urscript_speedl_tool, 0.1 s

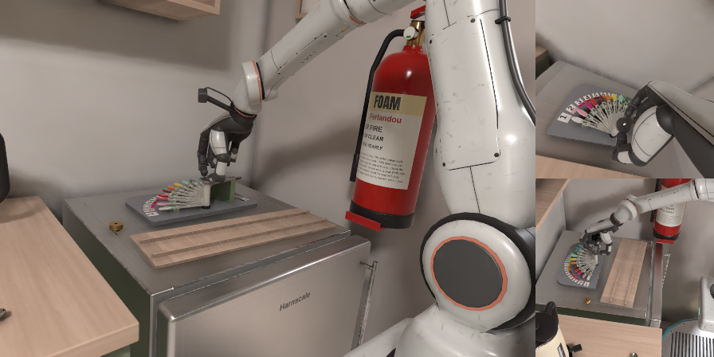R -128 232 869, -10 99 -5, -47 0 88, 24, tips 24 34 155, 24 98 156, 9 62 105, -14 57 94, -31 55 84. Base. Camera 321, 3 24 97, 99 -11 0

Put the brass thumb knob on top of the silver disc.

speedl(in_tool([0.001, 0.004, -0.022, 0.00, 0.00, 0.00]), a=5)
rq_move(210)
set_thumb([0.000, 0.000, 0.000])
set_index([0.000, 0.000, 0.000])
set_middle([0.000, 0.000, 0.000])
set_ring([0.000, 0.000, 0.000])
set_little([0.000, 0.000, 0.000])
set_base([0.000, 0.000, 0.00])
